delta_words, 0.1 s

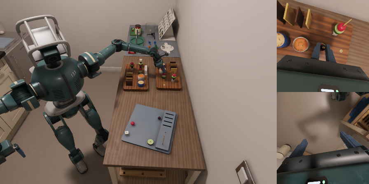R -580 778 332, 0 100 0, 72 0 70, 110. L 229 909 1199, 50 87 -2, -4 1 -100, 18. Base. Camera 1011, 0 70 72, 100 0 0

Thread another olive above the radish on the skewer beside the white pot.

R right 0 L away 1 tipaway 0 open 13 B500500500
